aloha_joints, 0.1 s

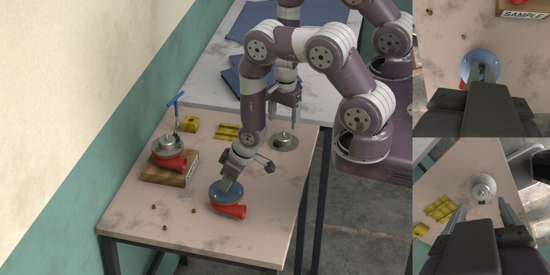R joints 6 45 29 106 84 0 16, 367 -222 93, -1 0 -100, -96 27 1, 76. L joints -11 39 49 93 8 -22 0, 430 131 81, 36 -2 -93, -4 -100 0, 14. Torso joints 841. Base. Camera -92 1430 1269, 33 -74 -59, -92 -39 -3
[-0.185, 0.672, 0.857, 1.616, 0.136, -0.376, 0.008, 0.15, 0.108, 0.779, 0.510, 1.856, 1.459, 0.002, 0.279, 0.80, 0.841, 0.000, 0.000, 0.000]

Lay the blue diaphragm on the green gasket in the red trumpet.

[-0.186, 0.674, 0.858, 1.614, 0.136, -0.376, 0.008, 0.08, 0.108, 0.778, 0.511, 1.855, 1.459, 0.002, 0.279, 0.80, 0.841, 0.000, 0.000, 0.000]
